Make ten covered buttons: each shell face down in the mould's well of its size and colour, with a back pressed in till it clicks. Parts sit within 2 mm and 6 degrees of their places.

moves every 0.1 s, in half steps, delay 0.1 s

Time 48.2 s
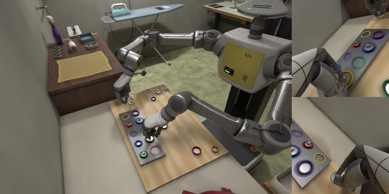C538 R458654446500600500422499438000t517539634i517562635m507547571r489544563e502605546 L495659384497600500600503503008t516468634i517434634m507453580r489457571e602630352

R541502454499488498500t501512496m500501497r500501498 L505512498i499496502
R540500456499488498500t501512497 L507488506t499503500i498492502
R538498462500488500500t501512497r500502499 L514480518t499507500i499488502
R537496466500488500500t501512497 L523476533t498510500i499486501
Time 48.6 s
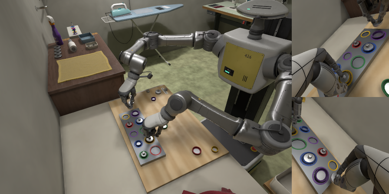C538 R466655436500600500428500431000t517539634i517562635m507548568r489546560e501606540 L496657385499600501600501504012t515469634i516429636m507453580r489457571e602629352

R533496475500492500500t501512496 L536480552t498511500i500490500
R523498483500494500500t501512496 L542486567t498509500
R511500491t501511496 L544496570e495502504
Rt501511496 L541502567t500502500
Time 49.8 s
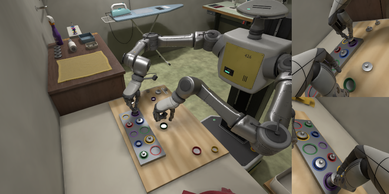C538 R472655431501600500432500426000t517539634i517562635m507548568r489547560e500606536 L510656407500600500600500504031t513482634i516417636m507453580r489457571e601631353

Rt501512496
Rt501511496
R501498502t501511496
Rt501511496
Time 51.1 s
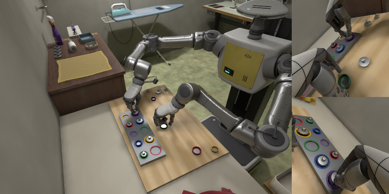C538 R472660430500600500432500426000t517539634i517562635m507548568r489547560e500608536 L510665407500600500600500504030t513481634i516417636m507453580r489457571e603637354

Lt501495500i500507500
Rt500499500i500501500 Lt500499500i500504500
Ri500501500 Lt500496499i501506499
Rt499495500i499505500m500500501 Lt500492498i501510497m500500497r500499497
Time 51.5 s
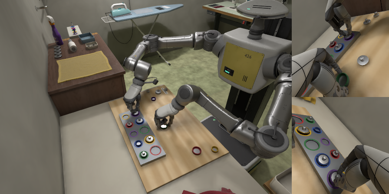C538 R472661431500600500432500426002t516537634i517564636m507548568r489547560e500609536 L510667408500600500600500504022t514477635i516423636m507453580r489457571e603638354

R502494499i499507500m500499505r500498505 Lt501488498i502512497r500500497
R502486499i499505500m500499504 L502490499t501488497m500500496r500500497
R502476499i500501500m500499508r500499506 L502474499t501487498i501511498m500500497r500500497
R510478507i500499500r500499506 L497458499t501487498m500500497r500500497
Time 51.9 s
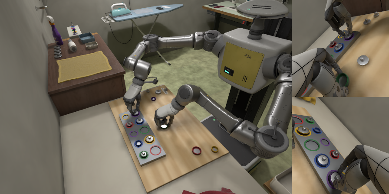C538 R472660430500600500432500426010t516533634i517570636m507547572r489545564e500608536 L510666408500600500600500504021t514476634i517426635m507453577r489456568e603637354

R520488520m500500505r500499505 L488450497t501488498m500500497r500500497
R520500522r500499504 L477454493t501488497m500500497r500499497
R510512513m500500502r500499502 L467464490t501488497m500500497r500499497
R500524504500500500500m500500502 L459478485t501489498m500500497r500499497
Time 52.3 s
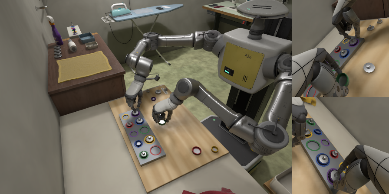C538 R475657433500600500432500426009t516532634i517569636m507547578r489544570e501606539 L507657407500600500600500504021t514476634i516425636m507453573r489456564e600631354

R496536506 L453490483t501489498i502513497m500500497
R497544508 L452496484t501489498m500500497r500499498
L452500484t501488498m500499498
R501526506i499503501 L452502484t501488498i501512497m500499498r500498499
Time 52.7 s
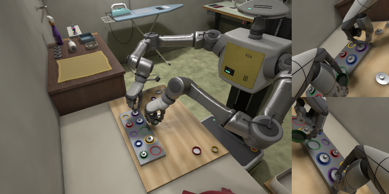C538 R475659433498600497433497426008t516532634i517566634m507547580r489543571e501608540 L497654403501600500600499504021t514476634i516425636m507453569r489455561e594628358

R506500504i498504502 L454502485t501488498
R502484510505502498500t500499500i498506502 L462500488t501488498
R493478525504506498500i499506501 L475500493t501488498
R485476546502510499500t500499500i500502500 L488496497t501487498
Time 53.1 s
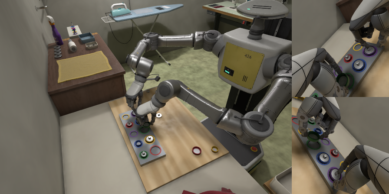C538 R474658434499600499432499427010t516532634i516570636m507547580r489543571e501607541 L487655400501600501600499504022t514476634i516425635m507452567r489453560e589626362

R477482562502512499500i500499500 Lt501487498
R471490572500514500500i500498500 Lt501487498
R469498573500516500500 Lt501488498
R473504562500514500500i500499499 Lt501488497
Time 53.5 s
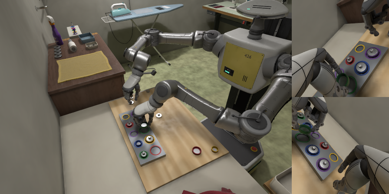C538 R469654447499600499426499433011t515532634i516571636m507547580r489543571e503604551 L485654400500600500600500504022t514476634i516425635m507452567r489453560e588626363

R481508546502510499500 Lt501488497
R490508526502506499500 Lt501488497
R496502511 Lt501488498
R501498502 Lt501488498
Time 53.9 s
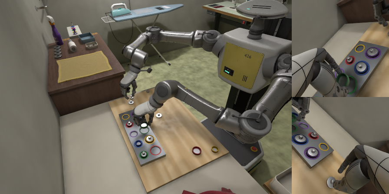C538 R464656458500600500421500439011t515532634i516570635m507547580r489543571e505603558 L485655400500600500600500504022t514476634i516425635m507452567r489453560e588626363

Lt501488498
Lt501487498
R504508498 L503508501t501487498e498498501
R504524498 L502524504498500501500t501487498
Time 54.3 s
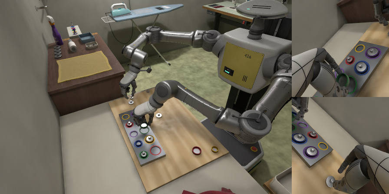C538 R464656458500600500420500439011t515532634i516570635m507547580r489543571e506603558 L485655400500600500600500504022t514476634i516426635m507452567r489453560e588626363

R502532499 L502534504t501488498
R503530501 L501532502t501488498
R503524501t500504500i500498500 L503522501t500494499i501506499
R504514498t501505500i500496500 L504510500t500499500i500500501
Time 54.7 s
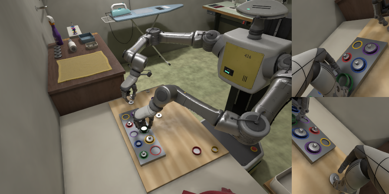C538 R464663458500600500420500439011t515532634i516570635m507547580r489543571e505606558 L485662401500600499600500504022t514476634i516426635m507452567r489453560e589628363

R504506498t501505500 L504502498t500501500i500499500
Rt501505500i501496500
R503500501t501505500i501496500 L502500499t500501500i500499499
Ri501496500 Lt500501500
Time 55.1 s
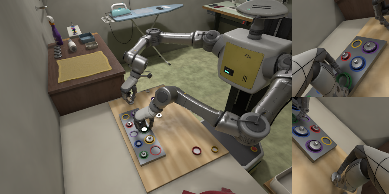C538 R464665458500600500420500439002t516538634i517565635m507547580r489543571e505607558 L485663400500600500600500504024t514478634i516424636m507452567r489453560e589630363

Rt500501500i500498500 L502496499t499505500i500494500m500500501
R502498499t500504499i500497499 L502494499t499506499i500493500m500501506r500502505
R502490499t501508497i501493497m500500497r500501497 L503486501t499503499i500495500m500502508
R502474499t501512496i501490496r500500497 L503472501t500499500m500502508r500501506
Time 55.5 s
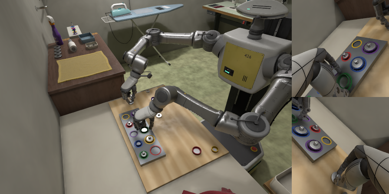C538 R464665458500600500420500439000t517539635i517564635m507547580r489543571e505607558 L485662400500600499600500504032t513483634i516418635m507452571r489454563e589629363

R507460490501498502500t501511496m500500496r500500497 L513466494t500499500i500499500m499500506r500501506
R514456472501496502500t501511497i502490497m500500497r500500497 L532470484m499499505r500501505
R521462449500492500500t500507498i501493498m500500497r500500497 L553476472500498500500r500502504
R528470429500488500500t500504499i501496499m500500497r500500497 L572482460500496500500r500501502
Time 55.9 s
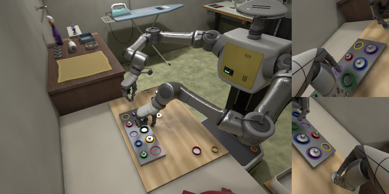C538 R466657454499600500422500438000t517541634i517563635m507547575r489544567e505604556 L489656398500600499600500505031t513482634i516416635m506453579r489456570e591627361

R531480416500486500500t500504499m500500497r500501497 L586490451500496500500
R536490408500484500500t500504499m500500497 L596494449502496499500
R536498408500484500500t500504499m500500499 L597498448e583504446
R536498408498484501500 L597498448499496498500e589498448
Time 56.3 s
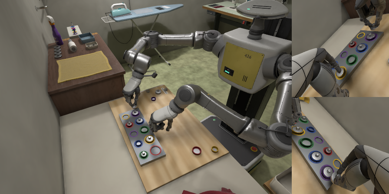C538 R472654435500600500429500429000t517540634i518564635m507547572r489545563e501605542 L508654388499600500600501508032t513482634i516416635m506453580r489457571e606629349

R536498408498484501500t500505498 L597498448
R538498407499484503500t500505498 L597498448501496497500
R535498410499484503500t500506498i500494498m500500499 L594500450
R532498418500484500500t500507498i500493498m500501498r500501499 L588502452501496497500
